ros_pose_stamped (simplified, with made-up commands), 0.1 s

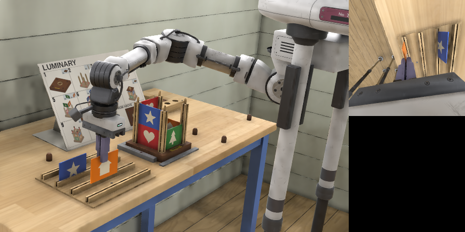R 424 550 963, 0 2 -100, 99 13 0, 2. Base. Camera -516 1288 1509, 64 -69 -33, -71 -70 7
pose: {position: {x: 0.4240, y: 0.5497, z: 0.9627}, orientation: {x: -0.661, y: -0.750, z: -0.007, w: 0.005}}
gripper: {position: 0.0019}
base: {forward: 0.0000, left: 0.0000, turn_left: 0.000}

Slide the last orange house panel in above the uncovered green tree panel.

pose: {position: {x: 0.4288, y: 0.5223, z: 0.9889}, orientation: {x: -0.661, y: -0.750, z: -0.005, w: 0.005}}
gripper: {position: 0.0000}
base: {forward: -0.0001, left: 0.0000, turn_left: 0.000}
